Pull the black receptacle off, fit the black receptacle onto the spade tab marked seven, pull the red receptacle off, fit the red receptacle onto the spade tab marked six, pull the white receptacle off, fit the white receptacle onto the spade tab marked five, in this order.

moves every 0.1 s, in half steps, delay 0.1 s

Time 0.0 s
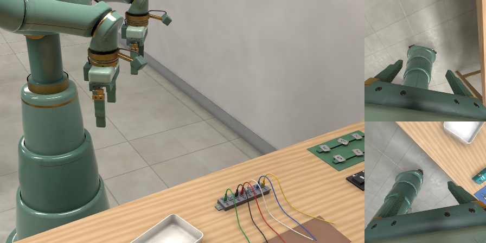C530 R462627472500600500494500400110e410545428 L473628548500600499494499400110e427580605

hold
R502500500
R515500494498498500500
R534500485496496499500
R559500475493496497500
R582498468492494497500
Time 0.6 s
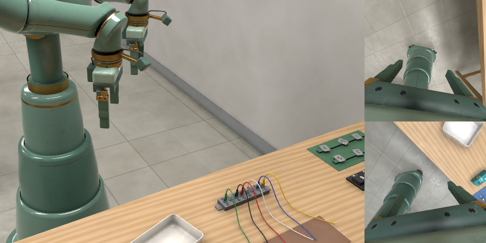C530 R465627471501600499496499400110e412546429 L473628548500600499494499400110e427580605

R602492463492490497500
R618484461492488497500
R630470461492488499500e586508534
R639454466492486501500e599496538
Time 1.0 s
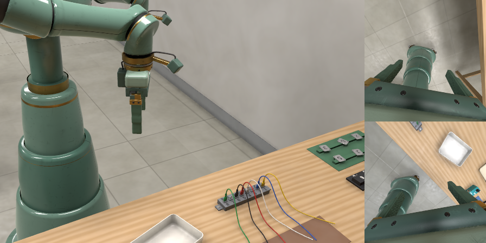C530 R485626463502600494502494400110e423550434 L473628548500600499494499400110e427580605

R642438473494482501500
R639422482498478502500
R632406489501476504500
R621392499503476504500
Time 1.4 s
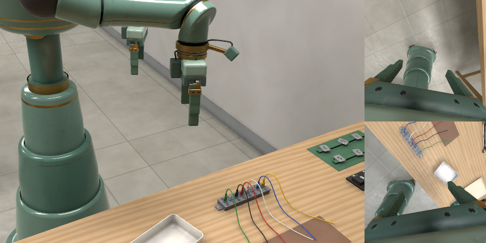C530 R514614457502600491514491401110e444548443 L473628548500600499494499400110e427581605

R608384507504474501500e597430555
R593380515504474501500e584420552
R575380517504474501500e572420552
R557388520506474501500e558426548
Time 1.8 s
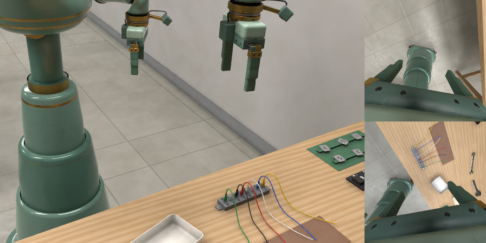C530 R537591458500600495533495406110e464534455 L473628548500600499494499400110e427580605

R543400520506478499500e546430540 L498498500
R531416518504482499500
R520434513502486500500
R512458510502490500500
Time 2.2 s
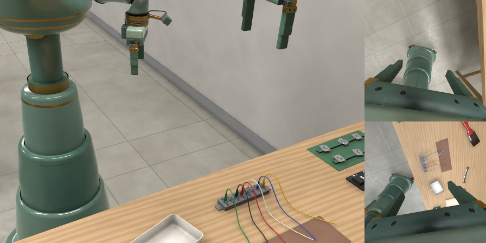C530 R547570462500600499548499412110e474520464 L473628548500600499494499400110e427580605

R505480505
hold
R500498500500500500500
hold
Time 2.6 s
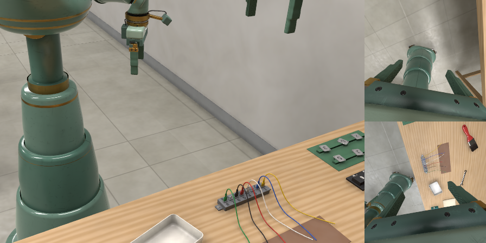C530 R548565464500600500552500414110e476516466 L473628548500600499494499400110e427580605

hold
R498500500
R498506500e500508498 L500506500e500506500
R498514500e500516500 L500514500e500514500
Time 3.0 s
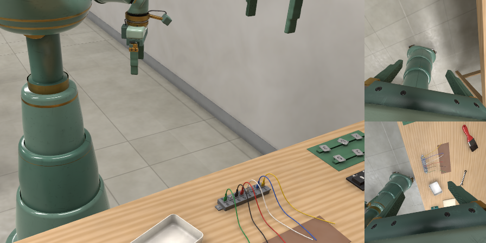C530 R548565464500600500552500414110e476516467 L473628548500600499494499400110e427580605

R500520500e500526502 L500520500e500522500
R500526500e500532502 L500526500e500528500
R500534500e500540502 L498532500e500536500
R498540502e500546500 L498540500e500542500
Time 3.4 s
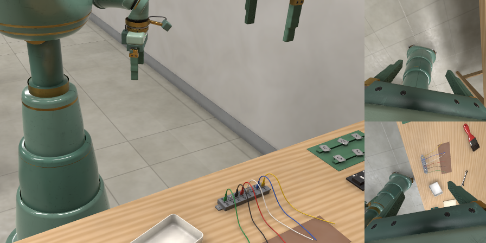C530 R548570464500600500552500414110e476520467 L473633548500600499494499400110e427584605

R498546502e500550500 L498546500e500544502
R500550500e500550500 L500552500e502544502
R500552500e500552502 L500552502e502544502
R500548500e500552500 L500548502e500544502
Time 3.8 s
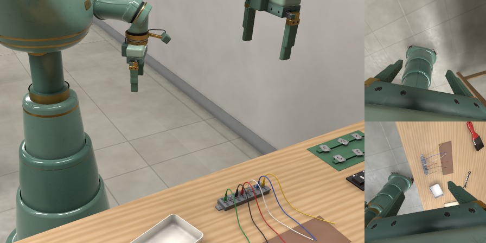C530 R548580464500600500552500414110e476530467 L473644548500600499494499400110e427593605

R500544500e500548498 L498544500e500544500
R498542500e502548498 L498542500e500544500
R498542500e502548498 L498542500e500544500
R500542500e502548498 L500542500e500544500
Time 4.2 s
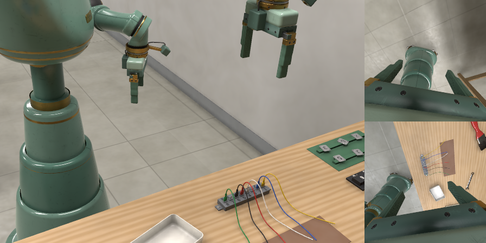C530 R548589464500600500552500414110e476541467 L473653548500600499494499400110e427602605

R500540500e501548496 L500540500e500544500
R498542500e501548496 L500542500e500544500
R498542500e501548496 L498542500e500542500
R500540500e501546496 L498540500e500542500
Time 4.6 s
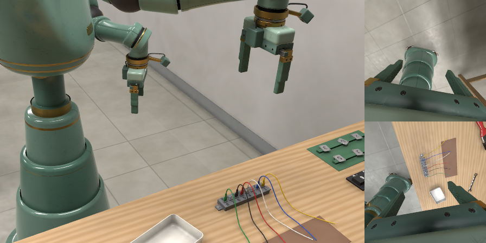C530 R548598464500600500552500414110e476551466 L473662548500600499494499400110e427612605

R500538500e501546496 L500538500e502544500
R498542500e501550496 L500544500e502544500
R498542500e501548496 L500540500e500544500
R500544500e501548496 L498542500e500544502
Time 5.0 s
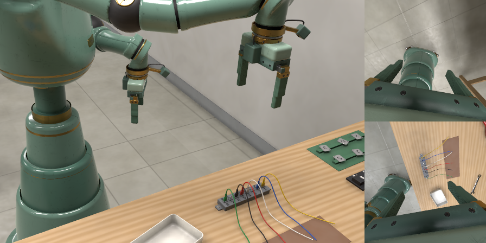C530 R548607464500600500552500414110e477561465 L473671548500600499494499400110e428620605

R500542500e503548495 L498542500e502544502
R498542500e501550494 L500542502e502544500
R498540502e503548493 L500540502e500544500
R498540502e503548493 L498540500e500544500
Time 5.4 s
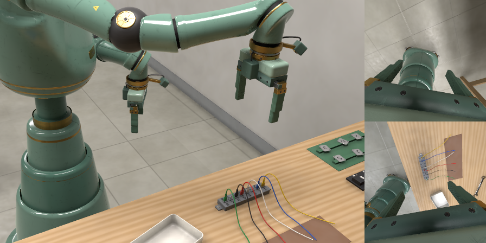C530 R548616464500600500552500414110e477572463 L473679549500600499494499400110e428629606

R500540500e503548493 L498540500e502544500
R500540498e503548493 L500540500e502544498
R500544500e503550493 L500544500e502544500
R498542500500500502500e503548492 L500542500e502544500
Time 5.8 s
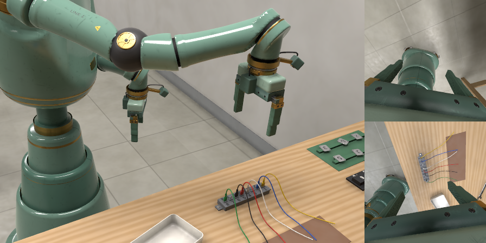C530 R549625464500600500551500414110e477582462 L473688548500600499494499400110e428638606

R498544500e503550492 L500542502e502546500
R500542500e503552490 L500544500e502546500
R500544500e502552488 L498544500e502546500
R500542500e502550488 L498542500e502546500
